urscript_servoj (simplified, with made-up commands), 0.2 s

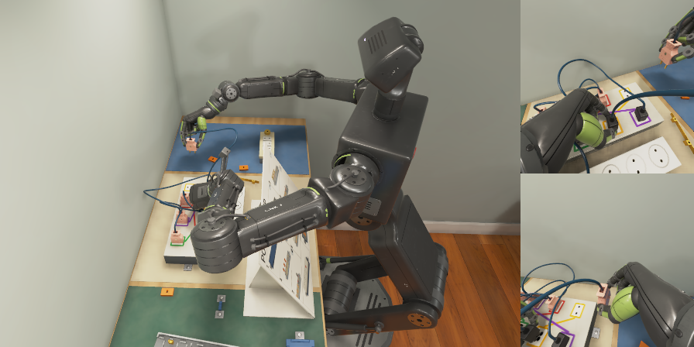R joints 71 22 -71 70 87 -42 33, 615 36 961, -17 64 -75, 95 30 4, 17, tips 15 24 124, 15 67 126, 7 45 63, -10 43 55, -22 42 50. L joints 96 57 -119 124 34 -51 126, 471 171 890, 11 -47 -87, -91 -40 10, 11, tips 15 -29 124, 16 -64 125, 7 -45 63, -10 -43 56, -22 -41 51. Torso joints 411. Base. Camera -23 814 1768, 31 -65 -70, -90 -44 1
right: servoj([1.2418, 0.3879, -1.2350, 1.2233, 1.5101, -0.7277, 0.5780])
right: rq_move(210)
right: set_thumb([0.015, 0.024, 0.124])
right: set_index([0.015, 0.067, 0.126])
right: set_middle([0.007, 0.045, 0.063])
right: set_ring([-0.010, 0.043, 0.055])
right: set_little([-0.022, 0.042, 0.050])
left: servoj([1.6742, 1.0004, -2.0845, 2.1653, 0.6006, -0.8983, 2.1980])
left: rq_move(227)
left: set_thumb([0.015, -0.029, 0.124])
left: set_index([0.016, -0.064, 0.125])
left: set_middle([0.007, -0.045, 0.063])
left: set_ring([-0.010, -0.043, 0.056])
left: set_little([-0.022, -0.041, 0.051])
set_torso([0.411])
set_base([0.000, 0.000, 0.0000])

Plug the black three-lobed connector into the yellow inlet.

right: servoj([1.2421, 0.3880, -1.2352, 1.2238, 1.5097, -0.7278, 0.5789])
right: rq_move(250)
right: set_thumb([0.017, 0.044, 0.119])
right: set_index([0.018, 0.047, 0.119])
right: set_ring([-0.010, 0.044, 0.055])
left: servoj([1.6738, 1.0034, -2.0838, 2.1653, 0.6001, -0.8949, 2.1983])
left: rq_move(255)
left: set_thumb([0.020, -0.068, 0.105])
left: set_index([0.023, -0.023, 0.103])
left: set_middle([0.007, -0.044, 0.063])
left: set_ring([-0.010, -0.042, 0.056])
left: set_little([-0.021, -0.041, 0.052])
set_base([0.000, 0.000, -0.0002])
